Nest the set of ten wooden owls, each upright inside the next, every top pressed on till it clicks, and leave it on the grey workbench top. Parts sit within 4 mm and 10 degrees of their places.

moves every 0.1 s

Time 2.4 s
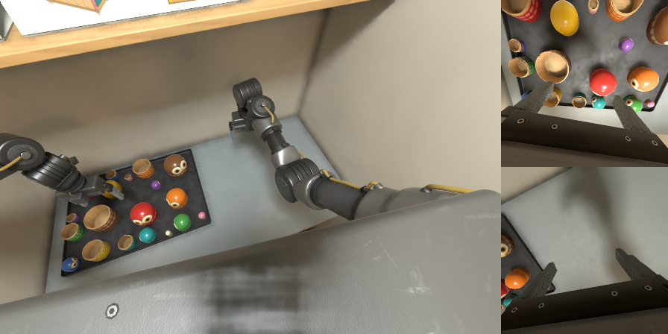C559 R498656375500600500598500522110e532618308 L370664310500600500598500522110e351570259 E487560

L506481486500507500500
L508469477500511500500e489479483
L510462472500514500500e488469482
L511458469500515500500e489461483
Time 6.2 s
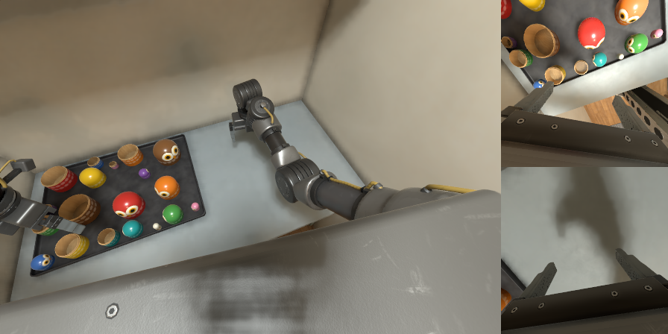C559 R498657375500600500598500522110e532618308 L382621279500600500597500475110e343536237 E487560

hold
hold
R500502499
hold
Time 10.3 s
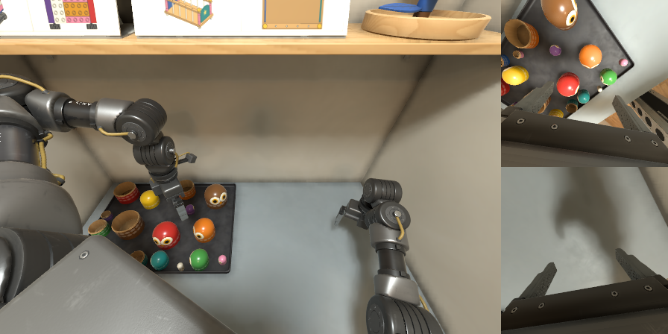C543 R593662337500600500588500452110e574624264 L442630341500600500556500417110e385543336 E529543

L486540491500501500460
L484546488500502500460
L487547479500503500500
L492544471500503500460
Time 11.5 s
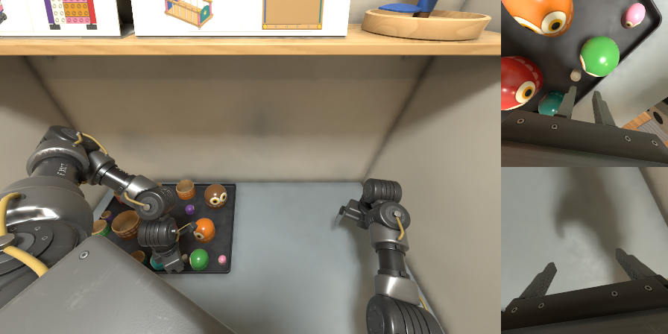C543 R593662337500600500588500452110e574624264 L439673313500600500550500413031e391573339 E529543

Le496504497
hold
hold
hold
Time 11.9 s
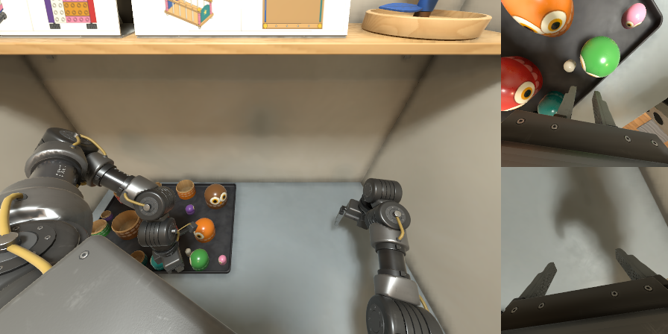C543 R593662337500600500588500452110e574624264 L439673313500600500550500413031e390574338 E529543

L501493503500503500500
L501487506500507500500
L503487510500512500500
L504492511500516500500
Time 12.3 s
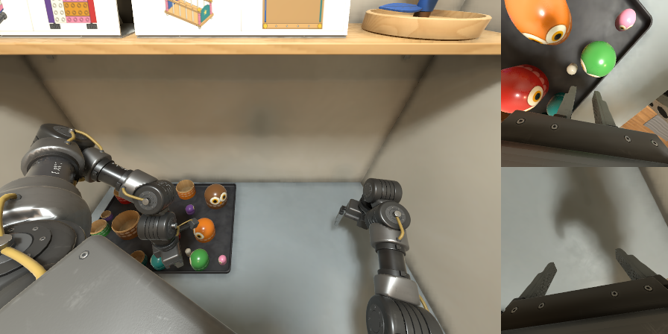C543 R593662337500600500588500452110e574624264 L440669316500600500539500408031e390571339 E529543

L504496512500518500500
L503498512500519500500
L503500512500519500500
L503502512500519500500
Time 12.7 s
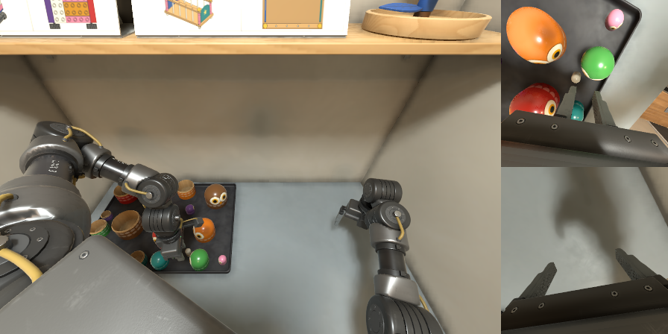C543 R593662337500600500588500452110e574624264 L441668321500600500514500401031e390569339 E529543

L504504512500519500500e505498503
L504506512500518500500e505498504
L503510511500514500500
L502514508500510500500
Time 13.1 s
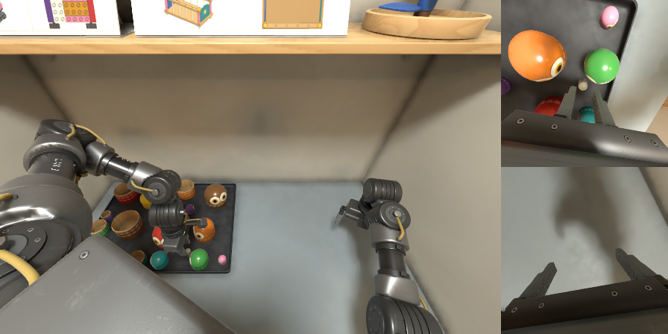C543 R593662337500600500588500452110e574624264 L443670325500600500492500400031e391569340 E529543

L501512504
L501507501
L500503500
hold
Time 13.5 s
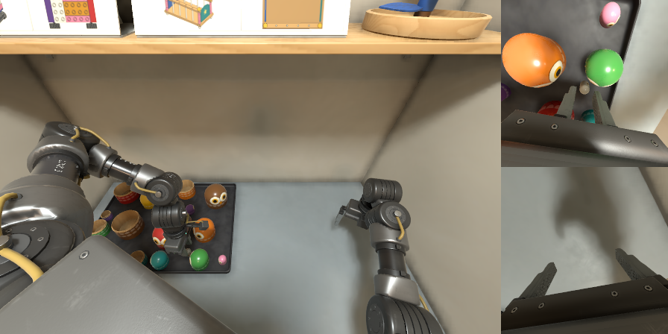C543 R593662337500600500588500452110e574624264 L443673326500600500489500401031e392571340 E529543

L500501500
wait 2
L500507499
L500513499
L500515499
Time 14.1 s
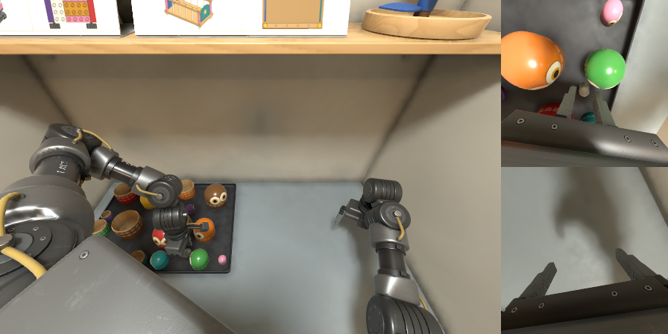C543 R593662337500600500588500452110e574624264 L443676326500600500489500401031e393572340 E529543

L500511500
L500506500
hold
hold
L500501500500500500469
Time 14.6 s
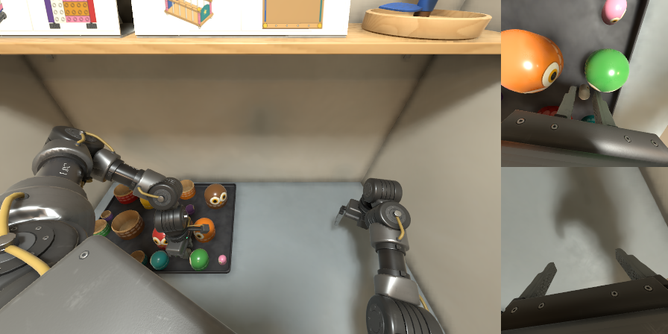C543 R593662337500600500588500452110e574624264 L443678326500600500489500401031e393574340 E529543

hold
hold
hold
hold
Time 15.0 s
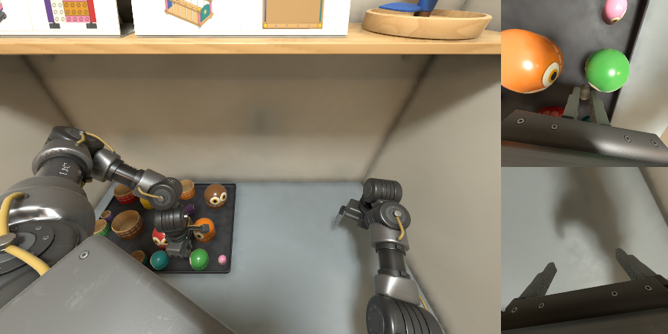C543 R593662337500600500588500452110e574624264 L443678326500600500489500401018e393574340 E529543

hold
L500499500
L500487501
L498474504
L492463514
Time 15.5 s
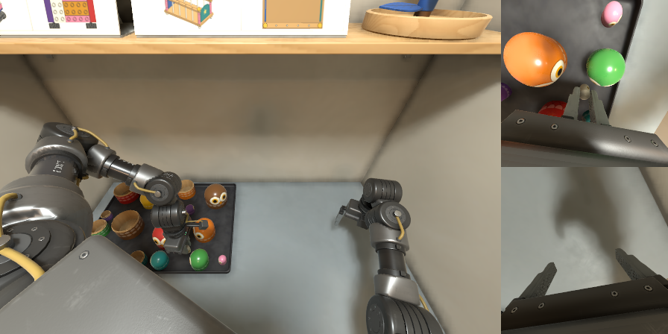C543 R593662337500600500588500452110e574624264 L442671327501600500489500401018e391571340 E529543

L485460526
L479465537500499500500
L476475544
L473485549500498501500
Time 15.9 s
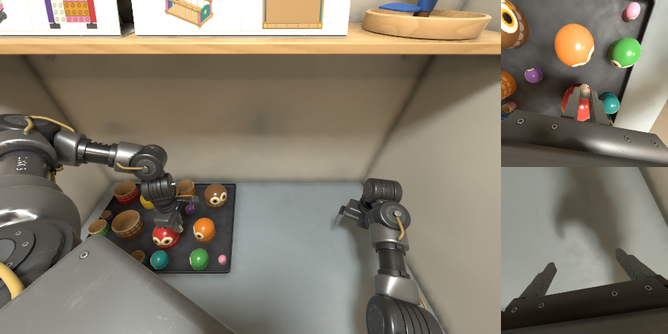C543 R593662337500600500588500452110e574624264 L434658342501600500490500400018e382561334 E529543

L472492552500498501500e491488493
L472497552e497493497
L472500552501498500500e500497500
L472503551e504499504
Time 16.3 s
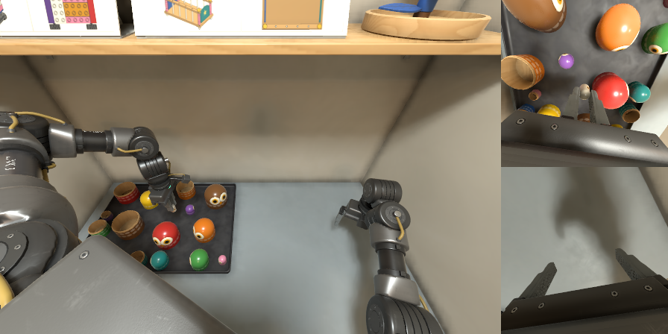C543 R593662337500600500588500452110e574624264 L423657362500600499493499400018e379559331 E529543

L472504552501498500500
L472506552501498501500
L472509551501498501500
L473513550501498501500
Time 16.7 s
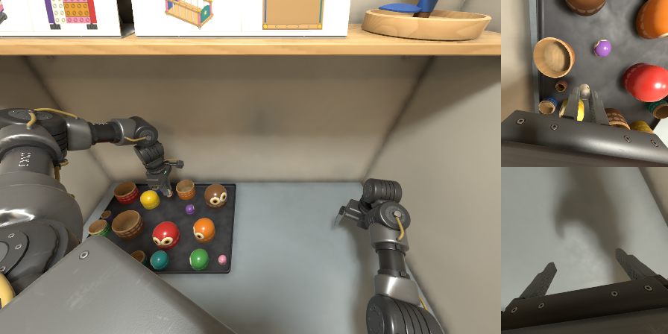C543 R593662337500600500588500452110e574624264 L412659383501600500495500400018e384559336 E529543

L474518547
L481523535
L488526522
L495519509
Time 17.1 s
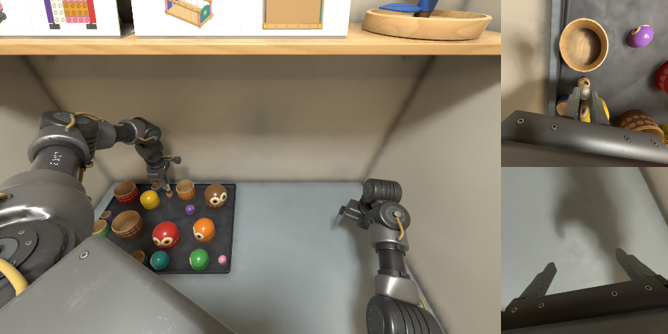C543 R593662337500600500588500452110e574624264 L405668395500600500496500400018e395565343 E529543

L499510502
L500503500500499500500
hold
hold
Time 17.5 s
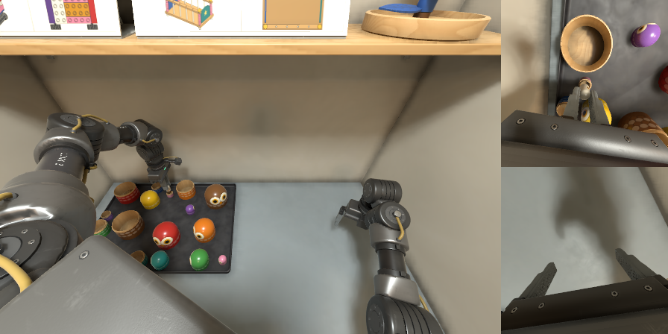C543 R593662337500600500588500452110e574624264 L404669396500600500497500400018e397567344 E529543

hold
hold
L500506498
L500512497
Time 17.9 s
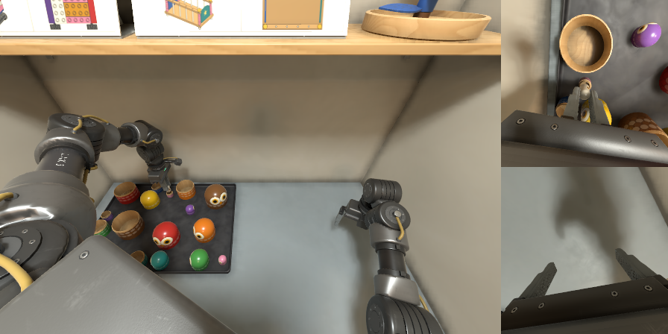C543 R593662337500600500588500452110e574624264 L404670395500600500497500400018e397567344 E529543

L500518498
L500519500
L500515500
L500510500
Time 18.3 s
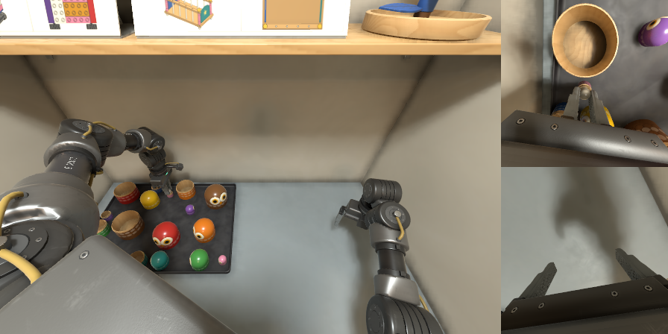C543 R593662337500600500588500452110e574624264 L404677395500600500497500400018e399571344 E529543

hold
hold
hold
L499501500500500500510
L500501500500500500507
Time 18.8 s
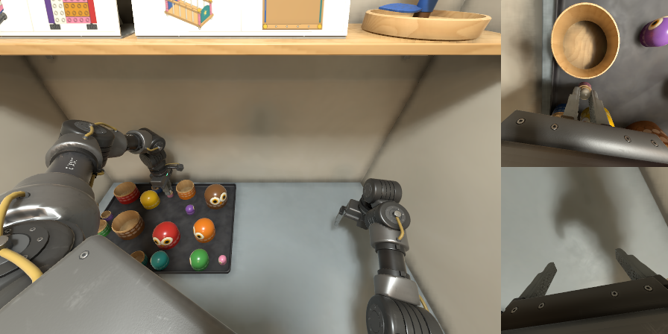C543 R593662337500600500588500452110e574624264 L405677395500600500497500400019e399572345 E529543

L500501499
hold
L500493498
L503481497
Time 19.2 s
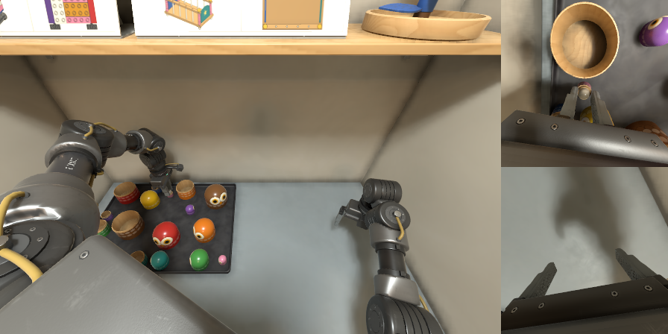C543 R593662337500600500588500452110e574624264 L404676395500600500497500400025e399571344 E529543

L509469491500500500511e482475492
L518463480
L528466469
L534473463
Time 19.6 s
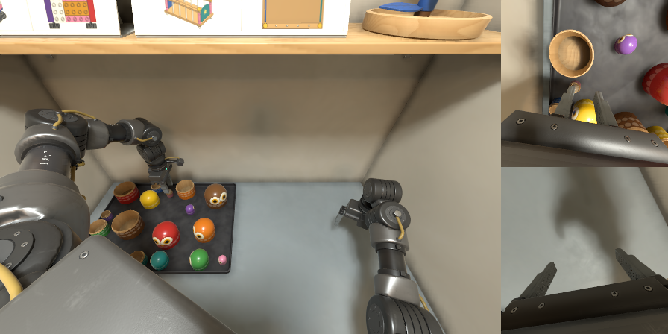C543 R593662337500600500588500452110e574624264 L411663388500600500497500400036e390562340 E529543

L537483460
L539492458
L541497457
L541500456e505499504
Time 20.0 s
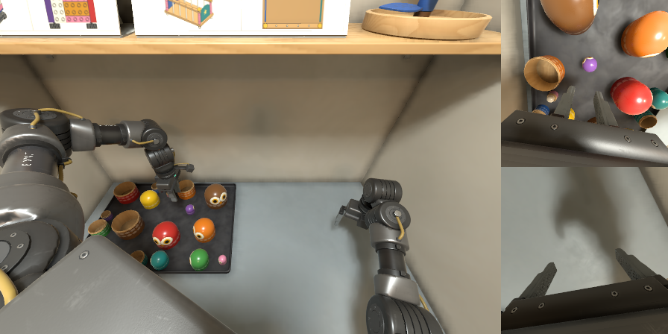C543 R593662337500600500588500452110e574624264 L426658372500600500497500400036e386560337 E529543

L541501456
L540502457
L540503457
L541503457
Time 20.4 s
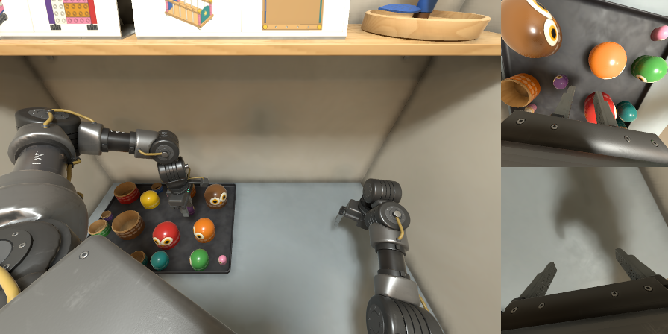C543 R593662337500600500588500452110e574624264 L442659355500600500497500400036e391561341 E529543

L540504456e531506519
L540506457
L540508458
L540511458
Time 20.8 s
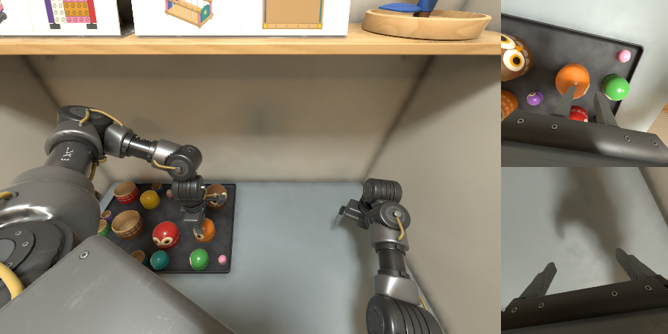C543 R593662337500600500588500452110e574624264 L458660338500600500497500400036e405565349 E529543

L538516458
L536521460
L531525467e552526508
L521528478
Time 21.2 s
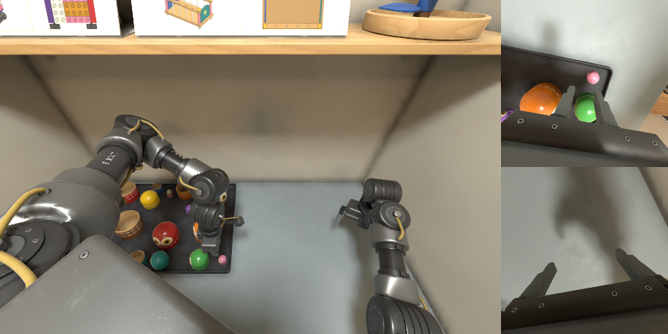C543 R593662337500600500588500452110e574624264 L472668322500600500497500400036e426575354 E529543

L510524489
L502515496
hold
hold
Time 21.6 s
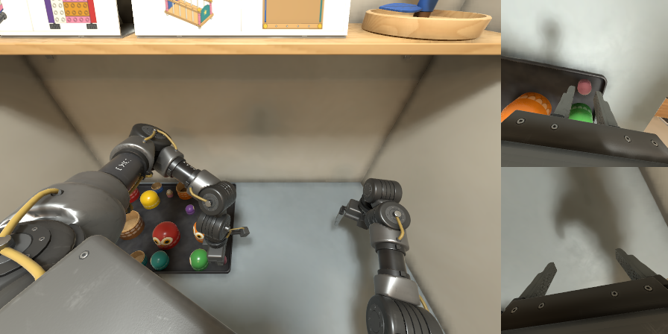C543 R593662337500600500588500452110e574624264 L475674320500600500497500400036e431580354 E529543

hold
L501511500
L500521500
L499521500
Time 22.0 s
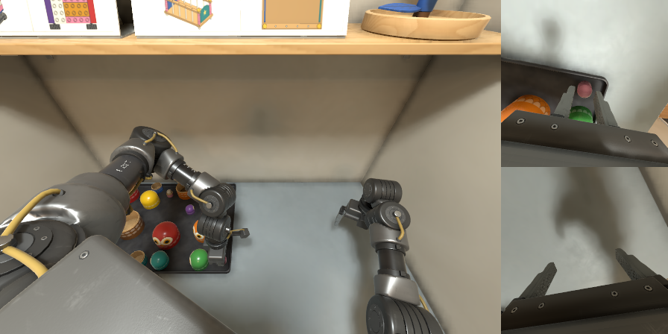C543 R593662337500600500588500452110e574624264 L475678320500600500497500400036e430583353 E529543

L499514500
hold
hold
hold
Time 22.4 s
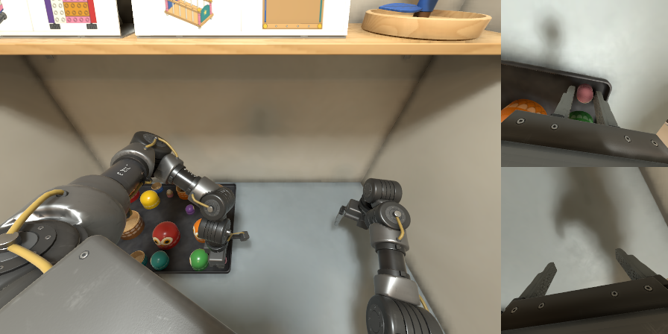C543 R593662337500600500588500452110e574624264 L474681320500600500497500400036e429585352 E529543

L500501500500500500464
hold
hold
hold
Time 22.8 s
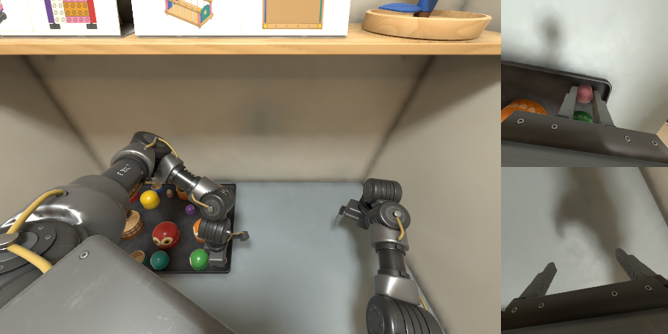C543 R593662337500600500588500452110e574624264 L474681320500600500497500400027e429585352 E529543

hold
hold
L500494500
L498481502
L492468509
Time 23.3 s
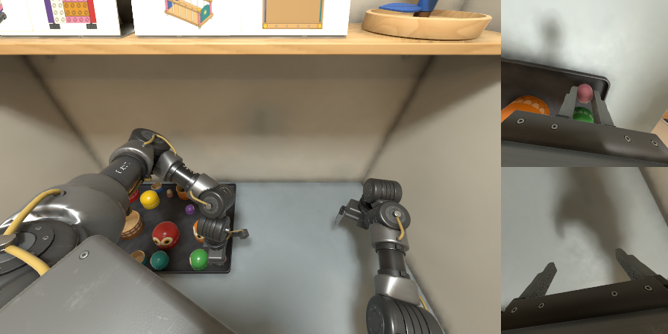C543 R593662337500600500588500452110e574624264 L474676320500600500497500400027e429583352 E529543

L483462519
L474463528
L467469534e450464492
L464477538e448468487
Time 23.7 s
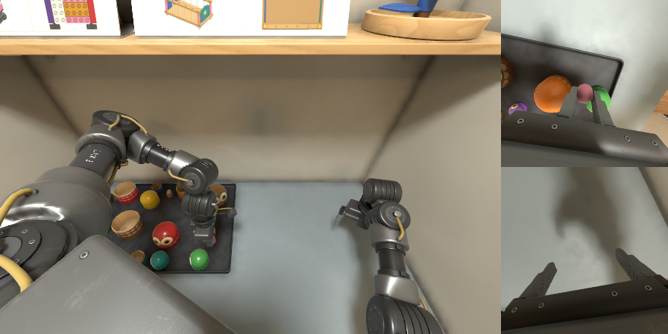C543 R593662337500600500588500452110e574624264 L463662332500600500497500400027e415569352 E529543

L462482540
L462486542
L461490542
L461494543
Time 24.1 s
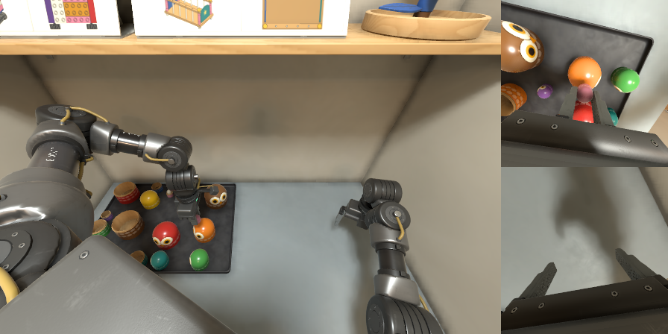C543 R593662337500600500588500452110e574624264 L448657348500600499497499400027e396561344 E529543

L460497543
L460499544
L460502543
L460504543
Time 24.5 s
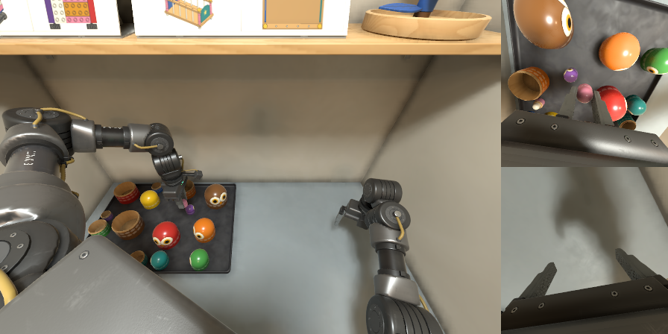C543 R593662337500600500588500452110e574624264 L432656365500600499497499400027e387560338 E529543

L461505542e496497497
L460507543e502498502
L461509543
L461512542
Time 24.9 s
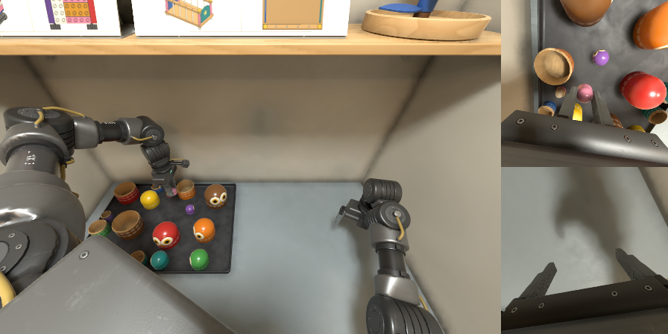C543 R593662337500600500588500452110e574624264 L416659382500600499497499400027e387559338 E529543

L462516541
L468521534
L479526524
L489523512
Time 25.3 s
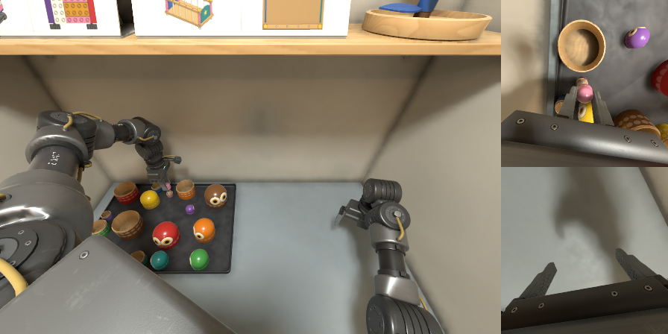C543 R593662337500600500588500452110e574624264 L405667394500600499497499400027e394564342 E529543

L496514504
L500505501
L501502499
hold
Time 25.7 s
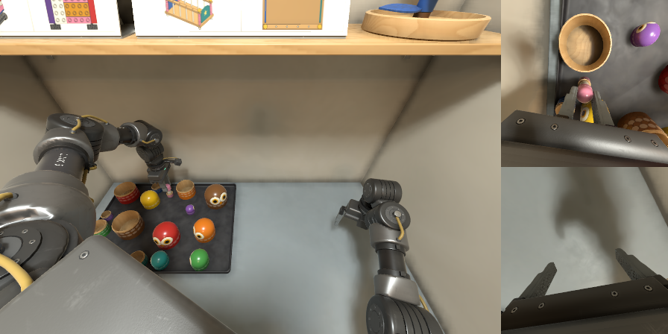C543 R593662337500600500588500452110e574624264 L404669395500600500497500400027e396567344 E529543

hold
hold
L500510500
L500518500
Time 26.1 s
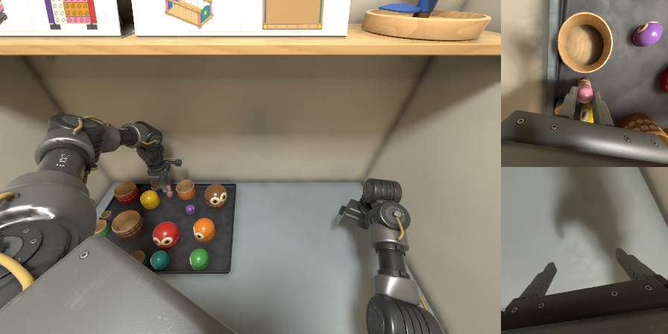C543 R593662337500600500588500452110e574624264 L404672395500600500497500400027e397567344 E529543

L500520500
L500516500
L500514500
L501514500
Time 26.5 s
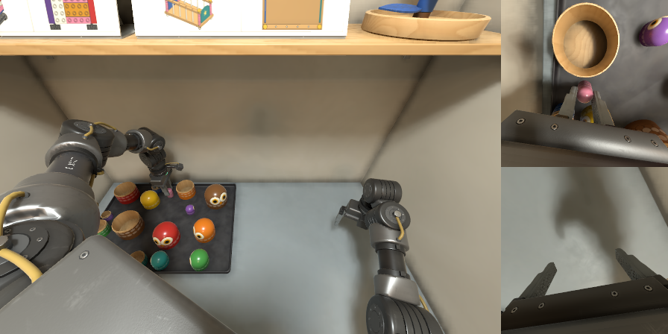C543 R593662338500600500588500452110e574624264 L404677396500600500497500400027e399572345 E529543

L500514499
hold
hold
L500510500
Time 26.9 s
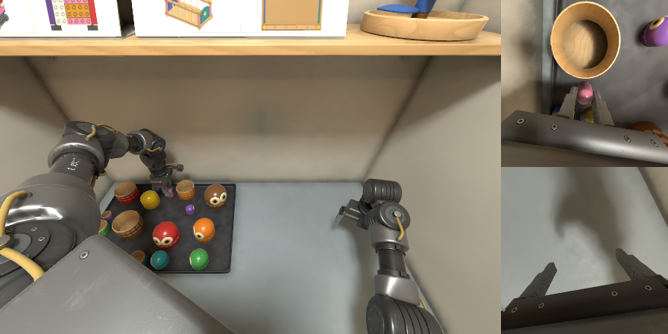C543 R592662338500600500588500452110e574624265 L404678396500600500497500400027e400573345 E529543

hold
hold
L499495499
L498479498
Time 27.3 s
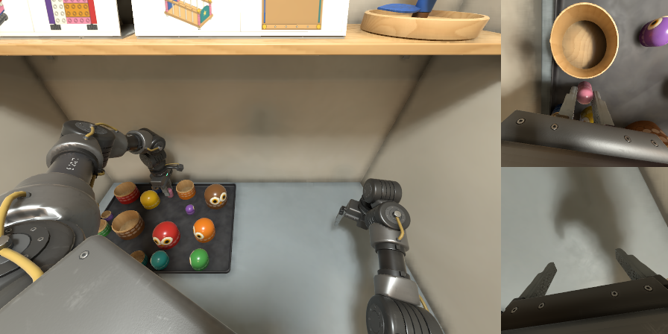C543 R593662337500600500588500452110e574624264 L404676395500600500497500400027e399572345 E529543

L490460496500498500500e476470490
L483452490500495500500e471469485
L471457483500489500500e466475478
L462471478500485499500e464483474
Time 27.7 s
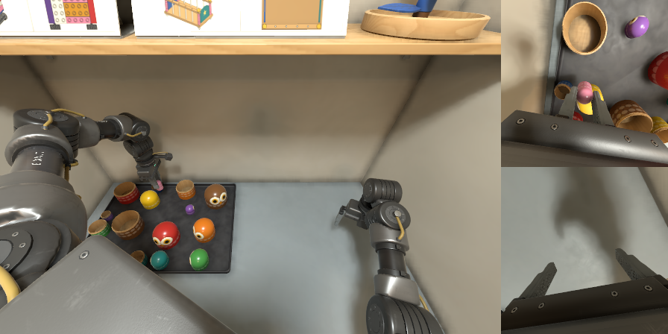C543 R592662338500600500588500452110e574624264 L396659391500600501507501400027e388561339 E529543

L456486478500482499500e467490473
L457497479499481500500e474498476
L460501479499481500500e479500479
L462501478500480500500
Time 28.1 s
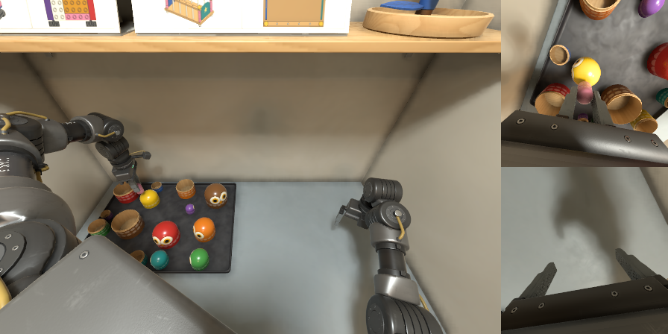C543 R593662337500600500588500452110e574625264 L380656382501600500532500405027e377559329 E529543

L462500479500480500500
L461503479500480501500
L459504479500481501500
L458506479500481500500
